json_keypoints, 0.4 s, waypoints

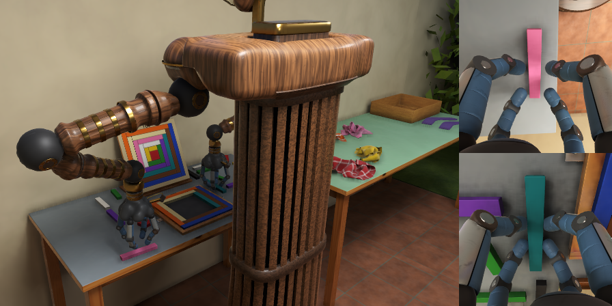R 534 -231 817, 0 -1 -100, 74 67 0, 37, tips 0 -29 178, 28 0 178, 1 28 178, -28 -1 178. L 274 354 862, 0 0 -100, -78 -63 0, 47, tips 0 34 179, 34 0 179, 0 -33 179, -34 0 179. Base. Camera -905 949 1715, 70 -62 -36, -66 -75 1
{"right": {"points": [533.8, -230.0, 937.5, 513.0, -249.7, 817.6, 554.9, -211.7, 817.4], "thumb": [0.0, -28.7, 178.2], "index": [27.9, 0.4, 177.9], "middle": [1.1, 27.5, 178.0], "ring": [-27.6, -0.8, 178.2]}, "left": {"points": [274.5, 354.0, 982.4, 248.3, 332.5, 862.5, 300.7, 375.0, 862.4], "thumb": [0.0, 33.8, 178.9], "index": [34.0, 0.4, 179.1], "middle": [0.2, -33.3, 178.7], "ring": [-33.7, 0.1, 178.7]}, "base": [0.0, 0.0, 0.000]}

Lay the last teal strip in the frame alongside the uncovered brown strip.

{"right": {"points": [533.1, -229.6, 960.9, 517.8, -243.6, 840.8, 548.8, -215.7, 840.9], "thumb": [0.0, -25.8, 177.2], "index": [24.5, -1.3, 176.7], "middle": [-0.9, 24.4, 177.0], "ring": [-23.1, 0.9, 177.0]}, "left": {"points": [274.4, 354.2, 982.5, 248.2, 332.6, 862.5, 300.6, 375.1, 862.4], "index": [34.2, 0.5, 179.1], "middle": [0.2, -32.8, 178.8], "ring": [-33.9, -0.2, 178.7]}}
